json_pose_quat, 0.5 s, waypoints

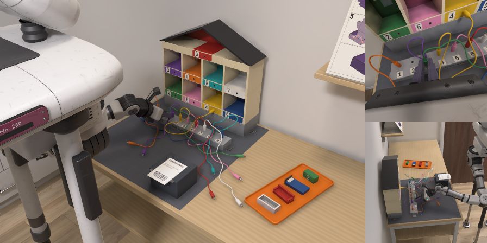R 758 181 58, 83 -6 -55, -8 -100 0, 10. Base. Camera -218 -740 865, 64 55 -53, 64 -77 -2
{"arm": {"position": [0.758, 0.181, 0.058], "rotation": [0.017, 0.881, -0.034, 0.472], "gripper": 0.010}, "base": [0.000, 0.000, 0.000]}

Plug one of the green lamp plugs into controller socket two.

{"arm": {"position": [0.737, 0.193, 0.080], "rotation": [0.016, 0.881, -0.035, 0.472], "gripper": 0.000}}
